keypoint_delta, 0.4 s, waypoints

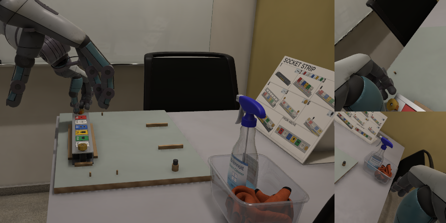R -173 175 599, 0 100 0, 97 0 24, 119, tips 21 -14 152, 30 130 154, 6 130 155. L -290 402 1255, 1 100 -1, -30 0 -96, 32, tips 22 -32 153, 33 -84 154, 9 -84 154. Base. Camera 487, 1 31 95, 100 -5 0

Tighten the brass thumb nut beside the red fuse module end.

R500500500t500500500i500500500m500500500 L500502500500500506497500497t500498500i500502500m500503500 B500500500
